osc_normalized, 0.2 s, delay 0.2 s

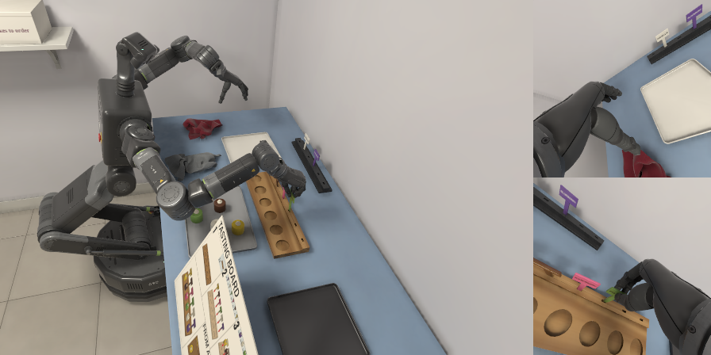R 531 -562 932, 4 -1 -100, 99 -17 4, 0, tips 15 40 125, 24 53 126, 5 55 125, -10 43 56, -22 42 51. L 504 -9 1021, 0 0 -100, -100 0 0, 96, tips 15 12 123, 21 -106 124, 4 -106 125, -13 -107 122, -28 -104 102. Base. Camera 42 -1312 1770, 34 67 -66, 91 -40 7

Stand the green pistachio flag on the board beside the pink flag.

[-0.005, 0.000, -0.018, 0.000, 0.000, 0.000, 1.00, 0.000, 0.000, 0.000, 0.000, 0.000, 0.000, 0.000, 0.000, 0.000, 0.000, 0.000, 0.000, 0.000, 0.000, 0.000, 0.000, 0.000, 0.000, 0.000, 0.000, 0.000, -1.00, 0.000, 0.000, 0.000, 0.000, 0.000, 0.000, 0.000, 0.000, 0.000, 0.000, 0.000, 0.000, 0.000, 0.000, 0.000, 0.000, 0.000, 0.000]
